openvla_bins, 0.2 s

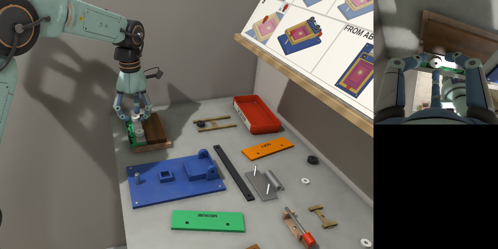R -160 -31 937, 1 85 53, 1 53 -85, 42, tips 0 -29 147, 25 14 147, -25 14 147. Base. Camera 523, 0 -85 -53

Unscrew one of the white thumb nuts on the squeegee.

128 130 129 128 126 128 75 128 128 128 128 128 128 128 128 128 128 128 128
